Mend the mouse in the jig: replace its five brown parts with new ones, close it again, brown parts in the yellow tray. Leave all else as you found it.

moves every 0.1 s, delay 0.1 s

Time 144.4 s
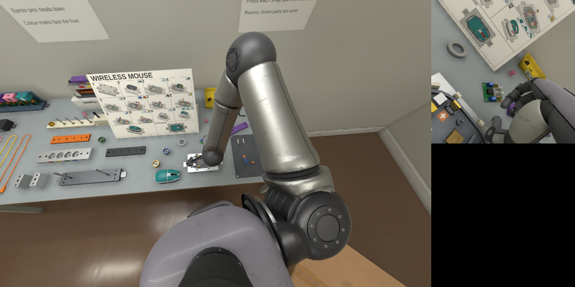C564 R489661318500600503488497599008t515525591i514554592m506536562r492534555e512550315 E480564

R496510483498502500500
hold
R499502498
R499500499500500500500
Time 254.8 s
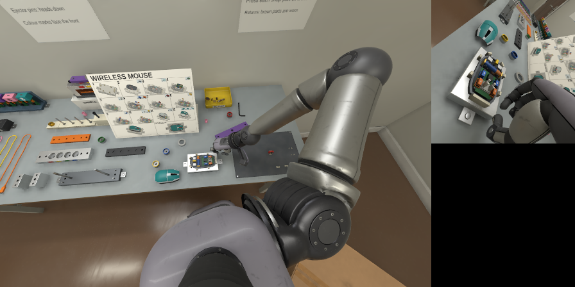C564 R504661316500600499403500524004t515527590i515552592m506536562r492534555e565553312 E480564

R523500501500523500500
R523500502500523500500
R524501502500523500500
R524500502501523499500
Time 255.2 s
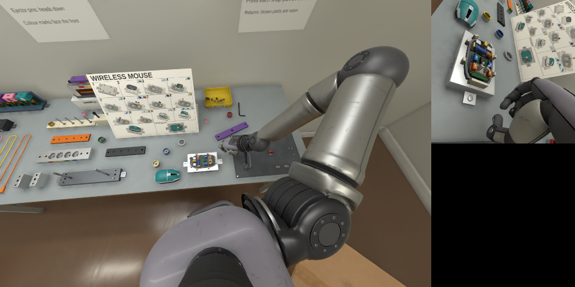C564 R512661316500600499413500550004t515527590i515552592m506536562r492534555e569552309 E480564

R525500501500523499500
R527500502500523499500
R531500502500524500500
R535500502500524500500
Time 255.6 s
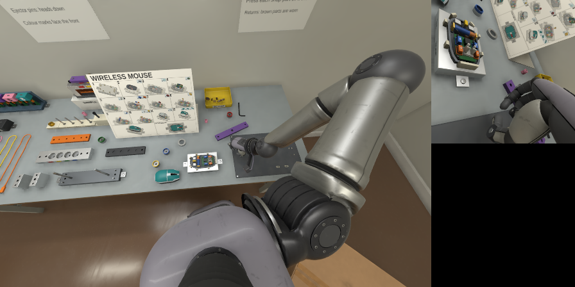C564 R521661317500600499431500572004t515527590i515552592m506536562r492534555e573551306 E480564

R540500503500524500500
R546501503500523500500
R552501504501523499500
R557501504501523499500
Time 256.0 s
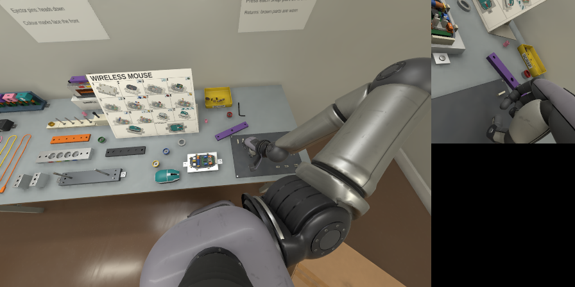C564 R533661318499600499452500587004t515527590i515552592m506536562r492534555e580551300 E480564

R559501505500522499500e514492479
R557502505500520500500e512493482
R545505504500515500500e509499488
R530507502500510499500e506503494
